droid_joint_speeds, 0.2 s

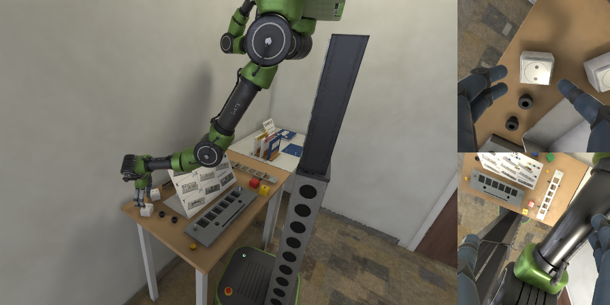R joints 21 83 137 -36 112 28, 258 -215 1630, 8 2 -100, 29 -96 0, 126, tips 0 -75 146, 12 74 147, -12 74 147. L joints 13 18 58 40 -74 86, 567 270 883, 0 3 -100, 34 -94 -3, 58, tips 0 37 145, 12 -38 146, -12 -38 146. Torso joints 834. Base. Camera -80 851 1568, 34 -82 -46, -91 -41 6

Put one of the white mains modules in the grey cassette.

[0.00, 0.00, 0.00, 0.00, 0.00, 0.00, 0.00, 0.000, 0.000, 0.000, 0.000, 0.000, 0.000, 0.000, 0.000, 0.000, -0.02, 0.00, -0.02, 0.00, 0.01, 0.02, 0.51, 0.000, 0.090, 0.020, 0.000, -0.064, 0.011, 0.000, -0.064, 0.011, 0.000, 0.000, 0.000, 0.00]
